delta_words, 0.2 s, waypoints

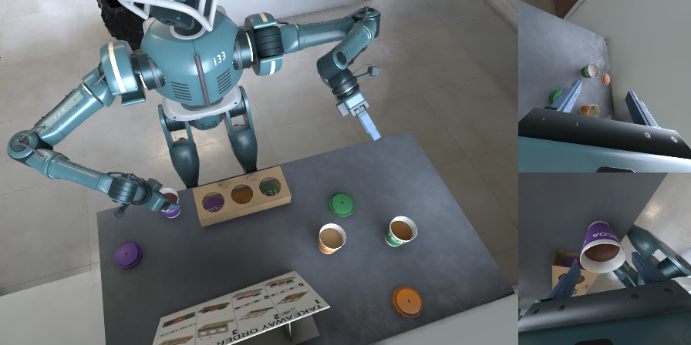R -304 975 466, 23 91 33, -79 -2 61, 93. L 301 745 552, 56 57 -60, -12 -66 -74, 80. Base. Camera 1080, 0 87 50, 100 0 0

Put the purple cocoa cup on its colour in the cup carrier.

R right 3 down 20 away 3 tipaway 0 B500500500
